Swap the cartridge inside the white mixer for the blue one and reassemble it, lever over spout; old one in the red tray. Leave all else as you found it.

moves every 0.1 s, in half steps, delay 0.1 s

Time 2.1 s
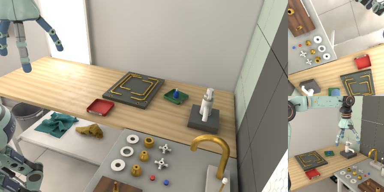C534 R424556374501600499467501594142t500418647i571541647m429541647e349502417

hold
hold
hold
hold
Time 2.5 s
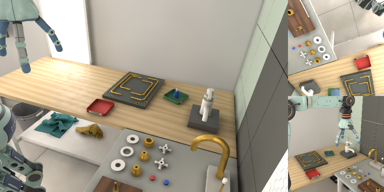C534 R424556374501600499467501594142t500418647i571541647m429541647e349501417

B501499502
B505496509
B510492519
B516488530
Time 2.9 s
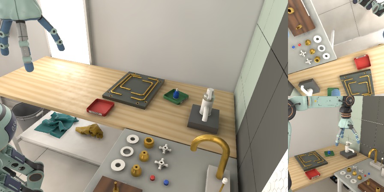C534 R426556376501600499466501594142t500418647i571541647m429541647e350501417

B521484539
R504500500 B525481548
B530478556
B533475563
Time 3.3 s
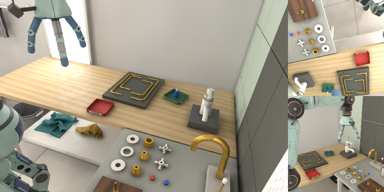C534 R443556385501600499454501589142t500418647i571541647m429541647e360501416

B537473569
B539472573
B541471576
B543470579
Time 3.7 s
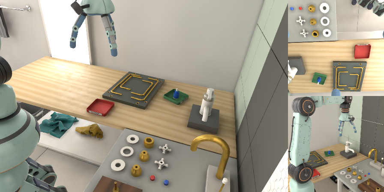C534 R469556404501600499436501577142t500418647i571541647m429541647e380501417

B543469580
B543470580
B541471577
B540471575
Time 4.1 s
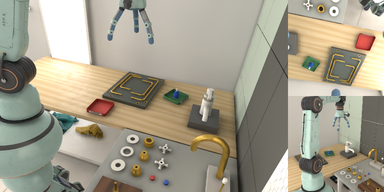C534 R491556432501600500420501559142t500418647i571541647m429541647e402501424

B537473569
B535475565
B531477559
B526480550
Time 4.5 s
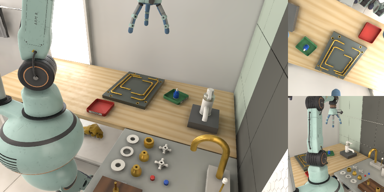C534 R505556461501600500409501541142t500418647i571541647m429541647e420501434

B522483542
B517487533
B512491523
B506495512
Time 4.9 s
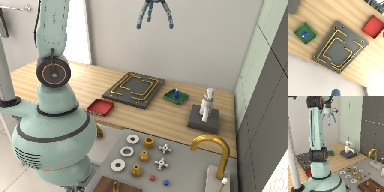C534 R510556478501600500405501530142t500418647i571541647m429541647e430501442

hold
hold
hold
hold
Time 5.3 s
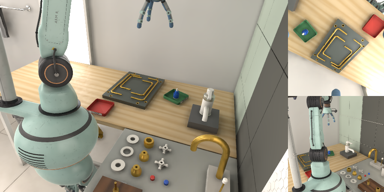C534 R510556479501600500404501529142t500418647i571541647m429541647e431501443

hold
R524502496500502500500t500511500i491495500m509495500
R549506490500506500500t500512500i490494500m510494500
R575514485500510500500t500510499i491495499m509495499
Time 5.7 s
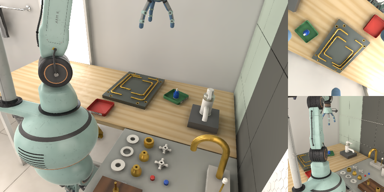C534 R513556479501600500405501530134t500425647i565538647m435538647e432501444

R590524483500512500500t500507499i491495499m509495499
R596536482500516500500t500506500i490494500m510494500
R593546483500518500500t500506500i489494500m511494500
R589554482499518497500t500506500i489494500m511494500
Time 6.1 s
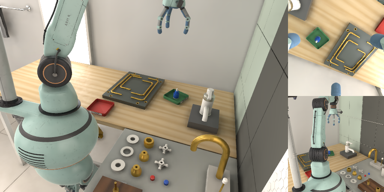C534 R533562475500600500408500540109t500435647i553531647m447531647e448507447

R586560483499520497500t500507500i490494500m510494500
R581566484501520498500t500508500i490494500m510494500
R577570486501520498500t500508500i490494500m510494500
R574574487498520499500t500509500i491495500m509495500
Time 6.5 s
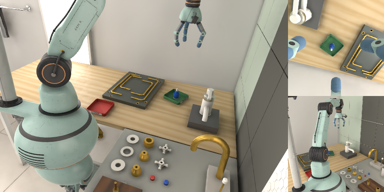C534 R551576471500600500415500553084t500444646i541523647m459523647e465516449

R572578486498520499500t500509500i496498500m504498500
R572578486501520498500t500511500i497498500m503498500
R567578487501520498500t500501500
R567582487501520498500t500509498i485491496m515491496
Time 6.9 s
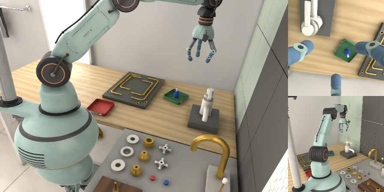C534 R567593468500600500424500565066t500456647i534520647m466520647e480528449

R567584487499518497500t500505500i499499500m501499500
R564582488498516499500
R558578489500514500500t500501501
R546564491501510498500
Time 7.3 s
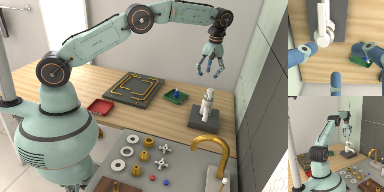C534 R581611466500600499434501575058t500461646i531518646m469518646e494547449

R534546495501506498500t500501500i501501500m499501500
R518524497
hold
hold
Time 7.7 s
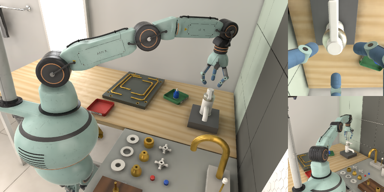C534 R587619465500600500437500577060t500462647i533519647m467519647e502563448

hold
hold
hold
R503522502t500505500i496498500m504498500
R507544504
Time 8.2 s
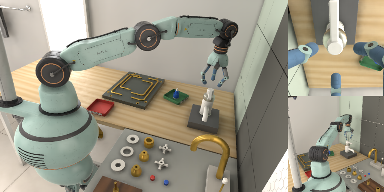C534 R587619465501600500437501577060t500462647i533519647m467519647e502563448

R508558505500498500500t500505500i496498500m504498500
R504556505t500505500i496498500m504498500
R501542503t500505500i496498500m504498500
R500526500t500505500i496497500m504498500
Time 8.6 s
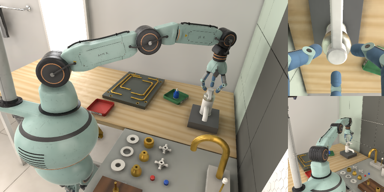C534 R588630465500600500436500577049t500468646i528516647m472516647e503567448

R500514500t500505500i496497500m504497500
Rt500505500i496497500m504497500
R500500500t500505500i496498500m504497500
Rt500505500i496498500m504498500
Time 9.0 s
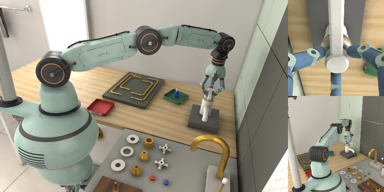C534 R588634466501600500436501577037t500475646i523513647m476513647e503567449

Rt500499500i496498500m504498500
Rt500499500i500500499m504498500
Rt500502499i498499499m501500499
Rt500516494i482490491m516491491
Rt500525488i470483482m528484482
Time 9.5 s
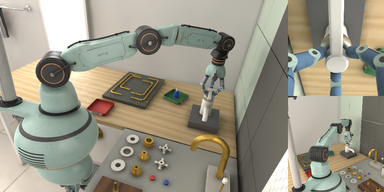C534 R588634466501600500436501577031t500477647i521512647m481511646e503567449

Rt500525487i469482480m529484481
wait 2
R500486500i471481480
R500474500t500527485i467479476m531484478
R500462500t500530482i464477472m534482474
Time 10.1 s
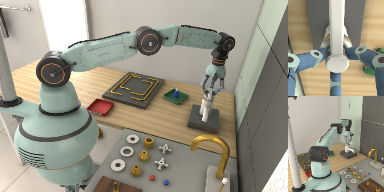C534 R588633466500600499436500577027t500479646i520513646m482510645e503567449

R496458500t500529483i464478473m533482476
R488470504500502500500t500526486i468480477m529484480
R478478510503506499500t500523488i470481480m527486483
R457500516504510498500t500526485i467479476m530484479
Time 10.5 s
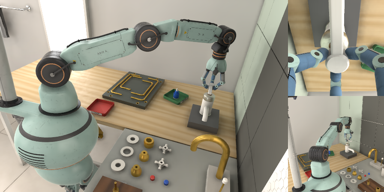C534 R587626466501600500437500577027t500479646i520512646m483510645e502563449

R438524520507516497500t500529482i464477471m533482475
R427544523507522497500t500532480i461476467m536481471
R425560522509526496500
R431574521510526495500i461475467
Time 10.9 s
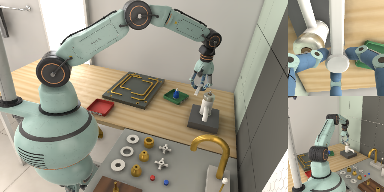C534 R574632471504600505448498585026t500480646i520513646m483510645e492544451

R436582519510528495500
R443590516509530494500
R454594514509528494500
R468594510509524494500
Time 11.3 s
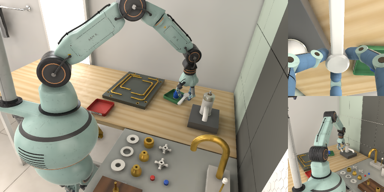C534 R561651475511599511466493594026t500480646i520513646m483510645e486537453

R478590505506520494500
R489570503503512495500
R494552501502506497500
R498538499
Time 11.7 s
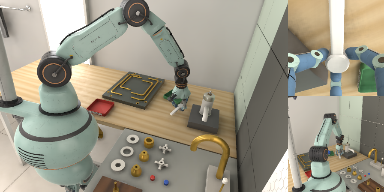C534 R557668477516598514478490597026t500480646i520513646m483510645e489542456

R500534500m536482472
R500522500
hold
hold
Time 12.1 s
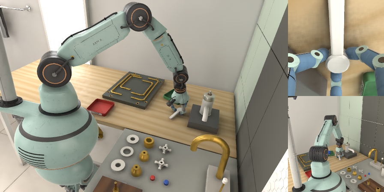C534 R557674477517598514478490597026t500480646i520513646m483510645e492547457

hold
Rt500530481i463476469m535482473
R502500501500502500500t500515493i480486489m519491490
R502500501500506500500t500499500i500500501m500500501
R500498500t500498500i501501500m498501500
R500494500t500496500i502502500m497501500
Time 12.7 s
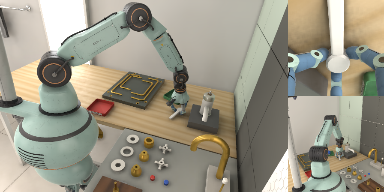C534 R557674477517598513480490598028t500479646i521513647m483511646e492547457

R500476500t500488500i509505499m489506499
R500454500500502500500t500475500i522512499m477513500
R500432500499518502500t500476501m478512501
R503418499497538505500i513507500
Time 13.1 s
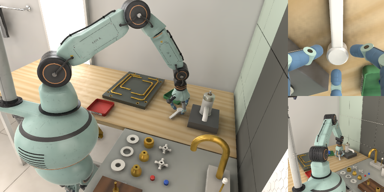C534 R557669477517598513482490598054t500464646i531519647m471517646e489543456

R510406499495560508500i504502500
R518398497495580511500t500499500i501500500
R531398491497592512500m499501500
R543404487499600513500
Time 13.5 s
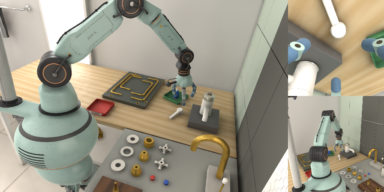C534 R559648476515599504525493597084t500450647i543525647m457525647e483534456

R561414481500604514500
R574428475503602514500
R583456472505588510500
R586484471505574508500
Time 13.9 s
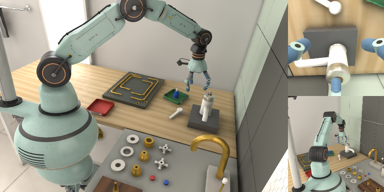C534 R571629472505600496585498553084t500450647i544525646m457525647e488539454

R577504475506560506500
R559518480505544503500
R535520489504524500500
R515514495
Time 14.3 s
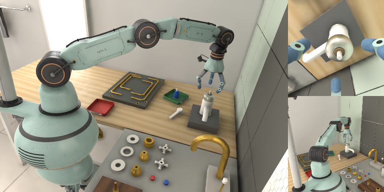C534 R586628466499600499599501510084t500450647i544525646m457525647e502564449

hold
R500502500500500500500
hold
hold
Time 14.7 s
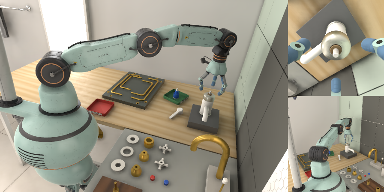C534 R588629465499600500600501506084t500450647i544525646m457525647e503569448

R502504501t500501500i499499500m501499500
R499518502t500505500i496498500m504497500
R499534502
R500542500t500505500i496498500m504498500
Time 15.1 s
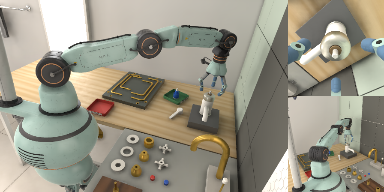C534 R588631465499600500600501506082t500451647i542524646m458524647e504570448

R500544500t500505500i496498500m504498500
R500534500t500505500i496497500m505498500
R500522500t500505500i496497500m504498500
R500510500t500506500i496498500m504497500
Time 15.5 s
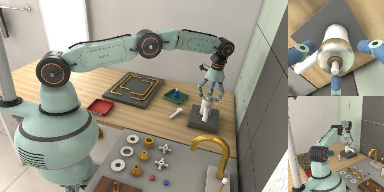C534 R588640466499600500600501506070t500458647i538522647m463522647e504571449

Rt500506500i496498500m504497500
Rt500506500i496498500m505497500
Rt500503500i496498500m505497500
Rt500500499i496498500m505497500
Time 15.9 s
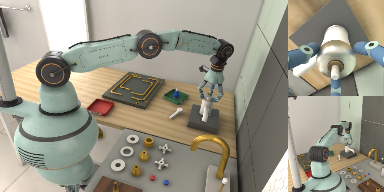C534 R588641466499600500600501506058t500464647i533519647m468518647e504571449

Ri496498500m500500499
Rt500503499i499499500m502499499
Rt500510498i492496498m510495497
Rt500515496i485492495m517490494
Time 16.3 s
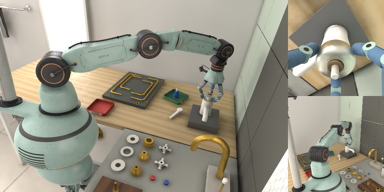C534 R588641466499600500600501506056t500463647i531518647m468518647e504571449

Rt500518495i480489492m521487492
R502498501
R502482501i482489493
R500464500
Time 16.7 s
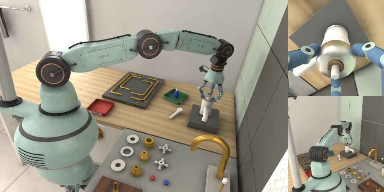C534 R588641466499600500600501506053t500466647i529517646m470517646e504571449

R500452500
R500450500
R495450497500504500500
R488456493500512500500
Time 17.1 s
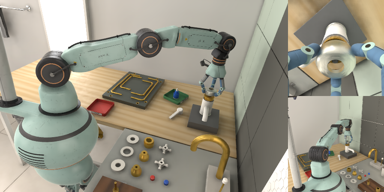C534 R588632466499600500600501506053t500466647i529517646m470517646e503569448

R472476485500524500500
R454500476499532502500
R444512470499540502500
R435528464500556500500
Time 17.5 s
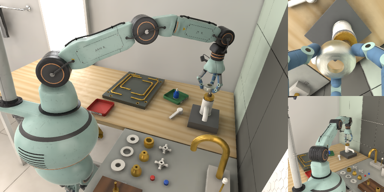C534 R582627462499600500599501490053t500466647i529517646m470517646e498553447

R427544459500572500500
R424556460499582502500
R426564461499590502500
R432570465499590502500
